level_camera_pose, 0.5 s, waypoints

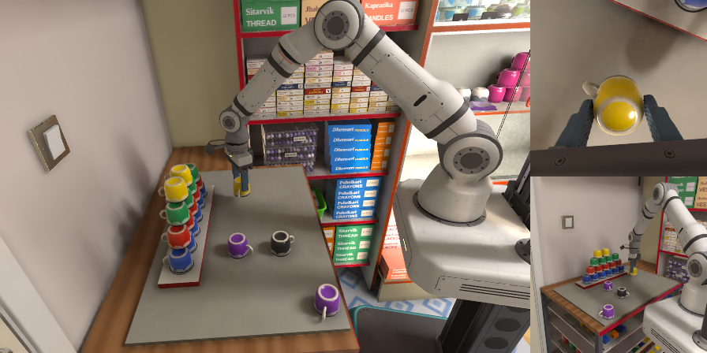R -100 546 846, 0 100 0, -47 0 88, 55. Base. Camera 1441, -2 53 85, 100 4 0
R475636461500600500453500588055 B500500500

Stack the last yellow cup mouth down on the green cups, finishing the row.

R460609454500600500521500598044
